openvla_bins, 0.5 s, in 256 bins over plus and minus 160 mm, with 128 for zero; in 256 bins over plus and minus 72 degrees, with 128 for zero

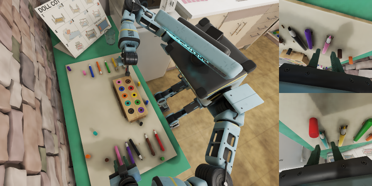R -119 -220 887, -33 -16 93, -91 31 -26, 33. L -88 313 582, -34 -16 93, -91 30 -28, 33. Base. Camera 719, 10 -48 -87

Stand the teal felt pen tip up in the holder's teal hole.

127 131 137 128 128 128 77 126 131 136 128 128 127 75 128 128 128
